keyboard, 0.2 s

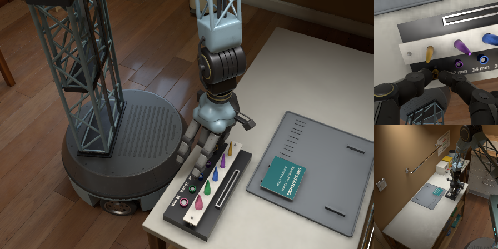R 74 806 646, 1 100 -1, -68 0 -73, 8, tips 0 -17 175, 30 114 166, 0 14 177, -30 106 170. Base. Camera 881, 0 75 66, 100 0 0

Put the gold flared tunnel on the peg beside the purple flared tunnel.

> f3 x8
